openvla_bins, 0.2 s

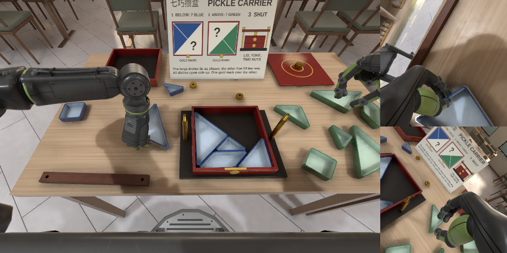R 368 -68 386, 0 58 82, -38 -75 53, 18, tips 14 30 124, 23 63 126, 6 64 125, -10 40 66, -21 39 59. L -155 37 554, 16 28 95, 43 -88 19, 0, tips 15 -39 124, 23 -53 125, 6 -53 125, -9 -40 60, -21 -40 54. Base. Head 0 55. Camera 498, 0 -57 -82

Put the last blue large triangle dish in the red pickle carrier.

128 128 128 128 128 128 49 128 128 128 128 128 128 128 128 128 128 128 128 128 128 128 128 127 126 128 128 128 0 128 128 128 128 128 128 128 128 128 127 127 127 128 127 127 128 128 128 128 128
